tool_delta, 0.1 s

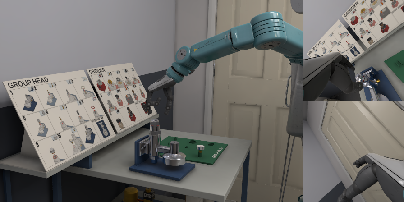R 793 122 1955, -94 1 34, 31 -32 89, 96, tips 15 -12 123, 21 106 124, 4 106 125. L 27 268 1226, -1 100 0, 97 1 -24, 27, tips 15 -17 124, 15 -76 125, 6 -43 74. Base. Camera 485, 0 19 98, 100 -1 0

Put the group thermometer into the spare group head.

R500500500 L527535501499500484501t500500500i500499500m500500500 B500500500
